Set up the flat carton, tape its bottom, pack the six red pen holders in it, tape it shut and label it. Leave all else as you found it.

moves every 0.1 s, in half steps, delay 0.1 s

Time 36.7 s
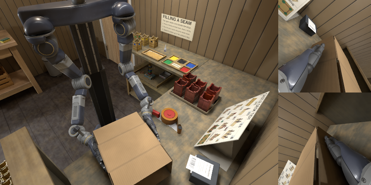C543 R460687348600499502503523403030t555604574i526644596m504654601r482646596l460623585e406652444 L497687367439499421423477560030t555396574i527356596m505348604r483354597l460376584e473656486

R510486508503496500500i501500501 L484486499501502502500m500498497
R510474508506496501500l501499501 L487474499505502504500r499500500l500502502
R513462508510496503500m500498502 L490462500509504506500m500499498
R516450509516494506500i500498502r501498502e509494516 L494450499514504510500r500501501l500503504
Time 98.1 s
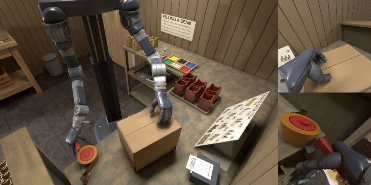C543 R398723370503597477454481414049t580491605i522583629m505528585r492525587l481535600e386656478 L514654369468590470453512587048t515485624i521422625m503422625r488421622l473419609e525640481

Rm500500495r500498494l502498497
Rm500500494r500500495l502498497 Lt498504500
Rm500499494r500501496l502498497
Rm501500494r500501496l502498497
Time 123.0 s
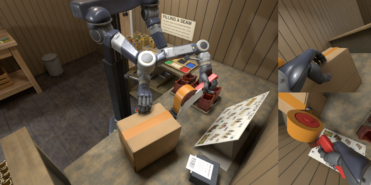C543 R588632391533507406483599502000t550573596i525555625m506530579r492527577l482528575e506606422 L496659389484580442488557581048t514484624i521422625m504422626r488422621l473419609e542643506

R498512501499500508500t498516482
R497506500
R497500500 Lm499511499
hold
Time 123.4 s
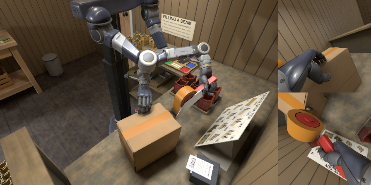C543 R588634391533507406480598501000t550573595i525556625m506530579r492527577l482528575e507607423 L495659389484580442488557582048t514484624i521422625m504421625r488422621l473419609e542643506

hold
R497498500501500504500
hold
R497498500499500506500
R497498500497500510500
R496498501496500512500
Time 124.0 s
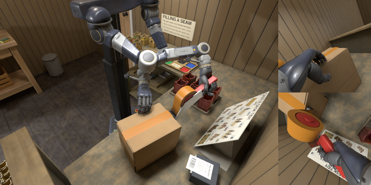C543 R588634391533507406478598500000t550573595i525556625m506530579r492527577l482528575e508606423 L495659389484580442488557582048t514484624i521422625m504421625r488422621l473419609e542643506

R496500501495500513500
R493500497495500513500 Lm500512498
R492498496495500513500
R492498496493500515500
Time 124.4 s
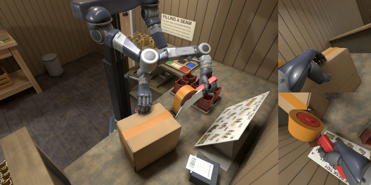C543 R589635392532507406473596498000t550574595i525556625m506530579r492526577l482528575e509605425 L495659389484580442488557582048t514484624i521422625m504421625r488422621l473419609e542643506

R492498496493500517500t496514484
R494498499501500502500t496514485 L497500500500500500500
R494496499t496514485
hold
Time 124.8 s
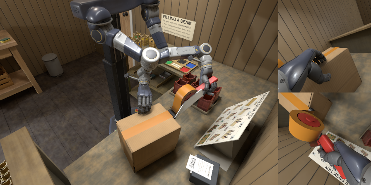C543 R589635392532506405473596498000t549573596i524556625m505530579r491526577l481528574e509606426 L495659389484579441489558581045t514484624i521422625m504426625r488421621l473419609e542643506

Rt495515485 Lm500505499
hold
Lm500503500
Lm500502500
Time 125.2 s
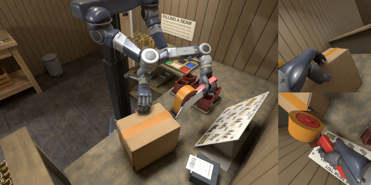C543 R589635392532506405473596497000t549573596i524556625m505530579r491526576l481528574e509605426 L495658388484579441489558581045t514484624i521422625m504427625r488421621l473419609e542643506

L500510500m500501500
R496500501499498506500 L501522502508496501500m501501500
R496500501500498507500 L501530502512496504500m501501500
R493502500501498509500 L501530502
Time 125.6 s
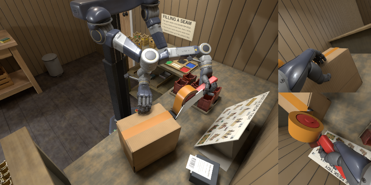C543 R589635392533506406472596497000t549572597i524556625m505530579r491526576l481528574e509605426 L495659389484580442487556582048t514484624i521422625m504421625r488421621l473419609e542643506

R490504497
R488508494502500506500 L499526498
R486512490503500505500 Lm499508500
R479512488504498499500 Lm499509500r499504500
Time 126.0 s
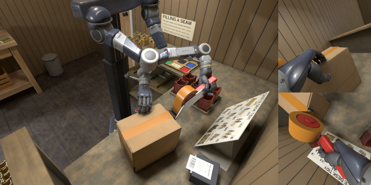C543 R588636392533508406472596499000t549572596i524556625m505530579r491526576l481528574e509606425 L496660389484580442487556582049t514484624i521422625m505418625r488419621l473419609e542643506

R471504483507498493500 Lm499510500
R462490478510498486500 Lr499505500
R453476474512498482500 Lm499511499
R449464472514498478500t499517481 Lm499512499
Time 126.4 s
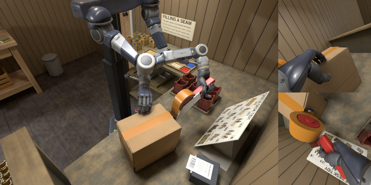C543 R584636390534511407484599506000t549572597i524556625m505530579r491526576l481528574e499611416 L496660389484580442487556582049t514484624i521422625m505418625r487419622l473419609e542643506

R448458471514498475500 Lr500506500
R448454471514498475500 Lm499513499r500506500
R450454474514498475500t498517480 Lm499513499r500506500
R454456476514498475500t498517481 Lm499513499r500506500
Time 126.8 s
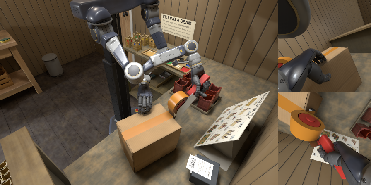C543 R574627384537515409508598519000t551573596i524557625m506530579r492526577l482528574e485616407 L496659389484580442488557582049t514484624i521422625m504420625r487420622l473419609e542643506

R461462479512500479500t497516482
R471470483509500484500
R481480491506500491500 Lm500513498
R490488497
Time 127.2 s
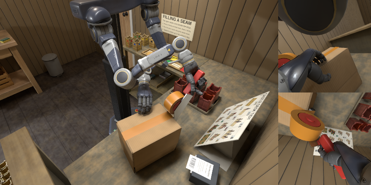C543 R567620380540516410524593528000t551573596i525557625m506530579r492526577l482528575e477619404 L495659389484580442488557581048t514484624i521422625m504420626r487421622l473419609e542643506

R497494500 Lm500513498r501505499
Lm500514498
hold
hold
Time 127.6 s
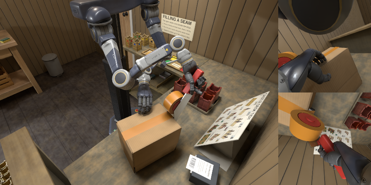C543 R566619380540517410525593528000t551573596i525557625m506530579r492526577l482528575e477619404 L496659388484580442488557581048t514484624i521422625m504421625r487422621l473419609e542643506

Lr501505500
R498498501
R498498501501498502500
Lr501504500
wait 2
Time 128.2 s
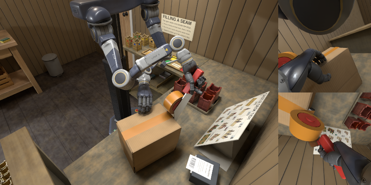C543 R566619380541517410526592529000t551573596i525557625m506530579r492526577l482528575e477619404 L496659388484580442488557581048t514484624i521422625m504421625r488422622l473419609e542643506

R506494501
R511486502500502503500 L498526501
R521476505 L498522501m499514498r500503499
R527466508500500500500 L500516503
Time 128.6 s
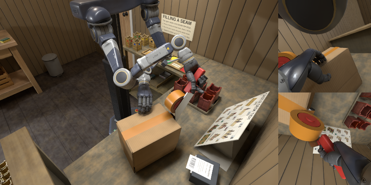C543 R569616380540516410526592528000t551573596i525557625m506530579r492526577l482528575e480617404 L496659388484580442487556582048t514484624i521422625m504422625r488423622l473419609e542643505

R532458514502500496500 L501508504m499513498
R531454517504502495500 L506498505508498504500r499500500
R524458513505506494500 L520490515506496508500m499511498r499497501
R515468507507512493500 L537484528502492513500m500508498
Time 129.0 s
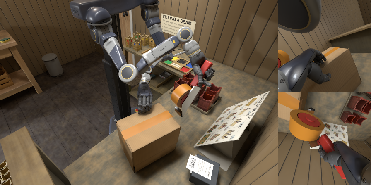C543 R575609382540516410530591530000t551573596i525557625m506530579r492526577l481528575e486612405 L496658389483581444486554583044t514484624i521422625m503429625r488424621l473419609e543643505

R502488499511520488500 L557484543497490519500m500502499e515522560
R488504489516526484500 L575482555494488526500m501492501r500499500
R477516482519530482500 L586484564495486531500m501489502
R475518478518532480500 L591484568493486532500m501490501
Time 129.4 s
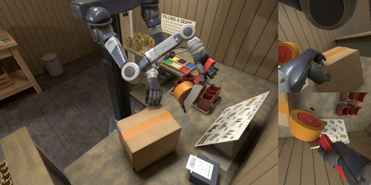C543 R573608379524523406548582532000t551573596i525557625m505530579r492526577l481528575e488612406 L512654400473575439468552579045t514484624i521422625m504427624r487422622l473419609e544650524

R473522480520534479500 L590484566493486532500m500494501
R473520480520534479500 L589484565493484532500
R472520485520534479500 L592482565492484535500e443518572
R471518491520534479500 L595480563492484537500e415518552
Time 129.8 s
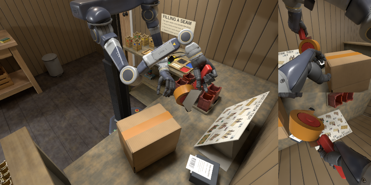C543 R567614375505534406569567528000t551573596i525557625m505530579r492526577l481528575e486617408 L532650414464563431446546571048t514484624i521422625m504421625r487421622l473419609e535654543

R469516497518536477500 L596478560490482538500e409512527
R468516500520538476500 L596474560490482538500e419506506
R471516503520538476500 L596474560490482538500e441502492
R471516503519536475500 L595474558490482538500
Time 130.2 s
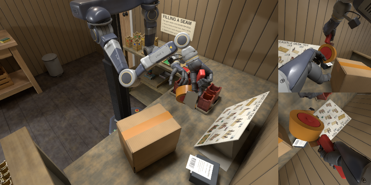C543 R560619374487548413586550514000t551573596i525557625m505530579r492526577l481528575e484622410 L553643427458545421426532558048t514484624i521422625m504421625r487421622l473419609e516656545

R472514505519536475500 L595474558490482538500
R472514505519538475500 L595474558489482540500
R471512508518538473500 L593474557489480540500
R471510508518538473500 L591474553491480540500
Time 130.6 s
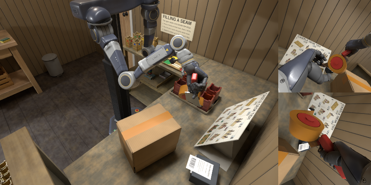C543 R554623375475562426595531493000t551573596i525557625m505530579r492526577l481528575e482628414 L574637439459525412411512545048t514484624i521422625m504421625r487421622l473419609e518656546

R473510507518538473500e490518510 L588474553490482538500
R473512507518538473500 L587472551490482538500
R472510505518538473500 L582474548491482536500e554490528
R472510505517538471500 L571476543493484532500
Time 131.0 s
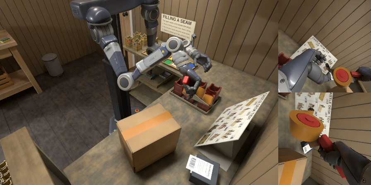C543 R548627377469576442594514468000t551573596i525557625m505530579r492526577l481528574e481632417 L594631449467508406406488532048t514484624i521422625m504421625r487421622l473419609e529655551

R470510502514538471500 L553484534494488523500
R466514500514540471500 L532488521496494515500
R463514496514540471500 L514494510497496507500
R465512495514538471500 L503496505500498503500
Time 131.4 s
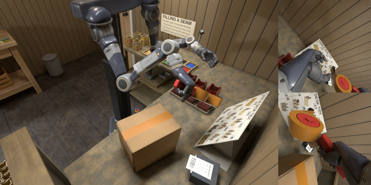C543 R541630377471587459582500443000t551573596i525557625m505530579r491526577l481528574e478637421 L603628454472501404407477527048t514484624i521422625m504421625r487421622l473419609e534653553

R465512495514538471500 L498498501
R465514495511540470500
R464514494511540470500
R462512495511538470500
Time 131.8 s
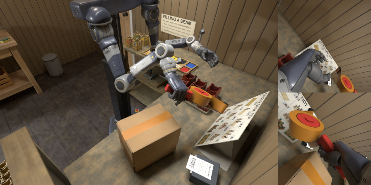C543 R534634376480594474560491421000t551573596i525557625m505530579r491526577l481528574e474641425 L603628454472501404407476527048t514484624i521422625m504421625r487421622l473419609e534653553

R459510494508540470500
R459510494508540470500
R460510491508540470500
R461510493507540471500
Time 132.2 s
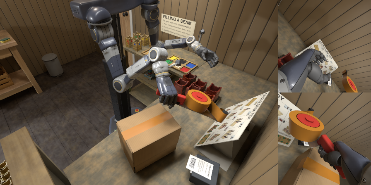C543 R526638374494599484531487406000t551573596i525557625m505530579r491526577l481528574e471645430 L603628454472501404407476527048t514484624i521422625m504421625r487421622l473419609e534653553

R462510495505538472500
R465510495503534473500
R472506495504526478500
R479502498501518484500
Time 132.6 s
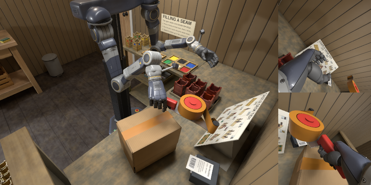C543 R520641373508599488504488401000t551573596i525557625m505530579r491526577l481528574e467648435 L603628454472501404407476527048t514484624i521422625m504421625r487421622l473419609e534653553

R488498501500510490500
hold
R500496503498500497500
hold
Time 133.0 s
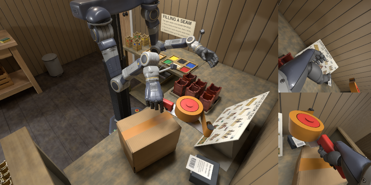C543 R518641372510599488499488401000t551573596i525557625m505530579r491526577l481528574e467649435 L603628454472501404407476527048t514484624i521422625m504421625r487421622l473419609e534653553

hold
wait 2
R500494503498500497500 L498498504
hold
hold
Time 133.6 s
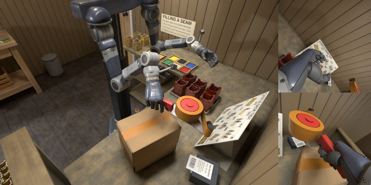C543 R519641373510599488499488401000t551573596i525557625m505530579r491526577l481528574e467649436 L603628455472501404407476527048t514484624i521422625m504421625r487421622l473419609e534653553

R497496502
L497498502
B499498497
B496490486
B491479469
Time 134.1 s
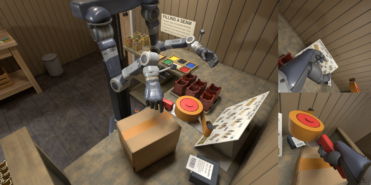C543 R516641372510599487498487401000t551573596i525557625m505530579r491526577l481528574e464649435 L602628452470501404407476529048t514484624i521422625m504421625r487421622l473419609e533653552

B486469453
R483498493498500494500 B481461442
B479456435
B478456434
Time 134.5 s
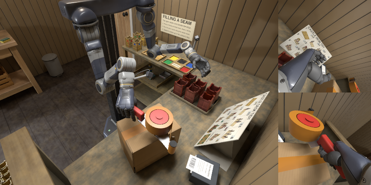C543 R473641358508599486481487403000t551573596i525557625m505530579r491526577l481528574e434649431 L571628423455501411413476544048t514484624i521422625m504421625r487421622l473419609e521653534

B479459437
B482464445
L510500508498500501500 B487472456
B492482472
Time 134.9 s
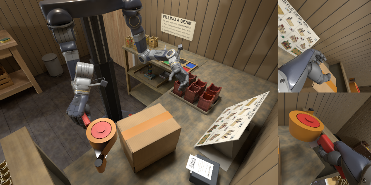C543 R433641354506599484466487407000t551573596i525557625m505530579r491526577l481528574e409649431 L540627403441501419421477557048t514484624i521422625m504421625r487421622l473419609e510653521

R507496503499500498500 B497492488
hold
hold
hold
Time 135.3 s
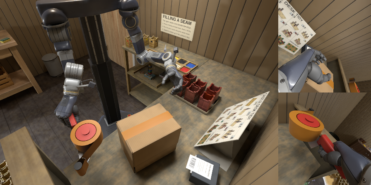C543 R426641354506599485463488408000t551573596i525557625m505530579r491526577l481528574e400649431 L535628399439500421423476559048t514484624i521422625m504421625r487421622l473419609e506653516

hold
hold
L492498503
hold
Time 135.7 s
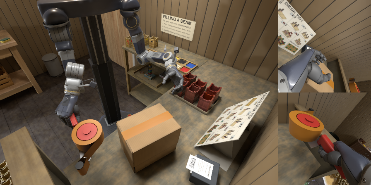C543 R424641354506599485463488408000t551573596i525557625m505530579r491526577l481528574e400649431 L533627399439501421423476560048t514484624i521422625m504421625r487421622l473419609e505653516

hold
hold
Lt501500501i500499500
Lt516493501i500489500m500496501r500499500
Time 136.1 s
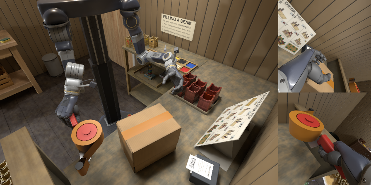C543 R425641354506599485463488408000t551573596i525557625m505530579r491526577l481528574e400649431 L534628399439500421423476560048t514484624i521422625m504421625r487421622l473419609e505653516

Lt542472493i502472497m500482502r500488501l499496499
Lt553450477i504450483m500448494r498466497l496489497
Lt538434460i505451477m500441485r496449487l491471488
Lt506436454m501452480r496454482l489465481
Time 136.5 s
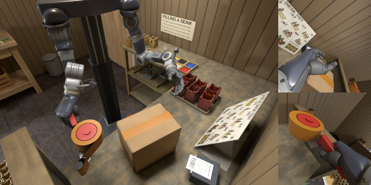C543 R425641354506599485463488408000t551573596i525557625m505530579r491526577l481528574e400649431 L534628399439500421423476560050t570440605i525375613m504375623r485389620l469407606e505653516

Lt486456468r497466478l492472481
Lt484478484i501493493m500490491
Lt492494497i500495494m500492492
R496498505 Lt496498500i500496495l499497496
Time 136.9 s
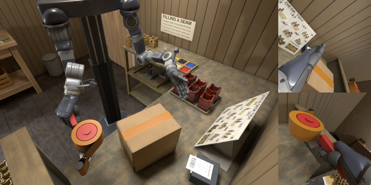C543 R425641354506599485463488408000t551573596i525557625m505530579r491526577l481528574e400649431 L534628399439500421423476560027t558397573i527359599m504350606r482356598l461379588e505653516

R492512510
R485528518 Lt498500501
R475548527 Lt499500500
R468566535
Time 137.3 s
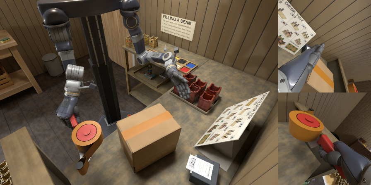C543 R422648357506599485463488408000t551573596i525557625m505530579r491526577l481528574e397652439 L534628399439500421423476560030t556396574i526357597m504347602r482355598l460377585e505653516

R463580541497502495500
R461584542
R459586543
R462588544
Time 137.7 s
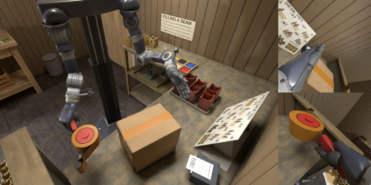C543 R414667365507599484462488408000t551573596i525557625m505530579r491526577l481528574e391656462 L534628399439500421423476560030t556396574i526357597m504347602r482355598l460377585e505653516

R464590542
R464590540497502495500
R467592533
R474594526
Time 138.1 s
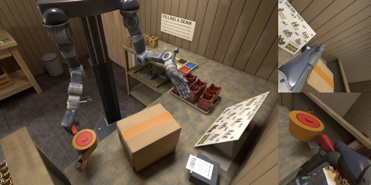C543 R407685373508598484461488409000t551573596i525557625m505530579r491526577l481528574e389655477 L534628399439500421423476560030t556396574i526357597m504347602r482355598l460377585e506653516

R479596515
R481596508
R483590500
R485578493
